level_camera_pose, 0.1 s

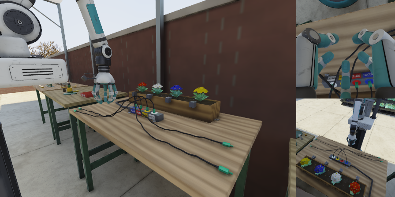R -238 171 725, -3 100 -8, 37 9 92, 50, tips 0 -33 146, 31 -10 146, 20 27 147, -19 27 146, -31 -10 146. Base. Camera 1119, -1 22 97, 100 3 0
R441543431497600492537509592050t500500500i500500500m500500500r500500500l500500500 B500500500

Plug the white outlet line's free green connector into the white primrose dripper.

R433544435494599490551511585051l499500500
